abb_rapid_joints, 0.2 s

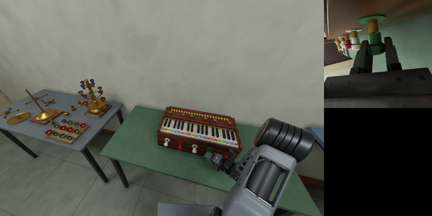R joints 39 44 130 102 58 -108, 439 -102 89, 70 50 -51, -13 -61 -78, 25. Torso joints 472. Base. Camera 26 171 792, 78 4 -62, 5 -100 0
MoveAbsJ [38.5,44.2,129.7,102.4,58.0,-108.2], vmax, fine, tool0;
g_MoveTo 24.7;
Set_torso [472.0];
Set_base [0.0,0.0,0.0];

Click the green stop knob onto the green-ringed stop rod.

MoveAbsJ [38.1,44.5,128.9,102.5,57.9,-107.5], vmax, fine, tool0;
g_MoveTo 0.0;
Set_base [0.2,0.0,0.0];
